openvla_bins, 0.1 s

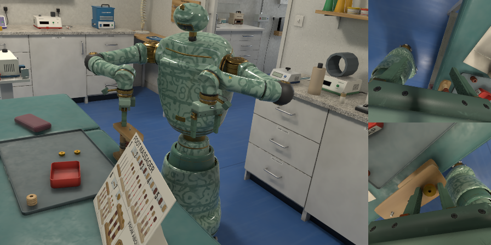R -263 -3 1537, -9 92 37, -16 -38 91, 35. L 77 36 1320, -8 92 37, -83 15 -54, 95. Base. Camera 1463, 8 -92 -37

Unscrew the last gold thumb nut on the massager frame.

128 128 128 124 166 143 81 128 128 128 128 128 128 220 128 128 128
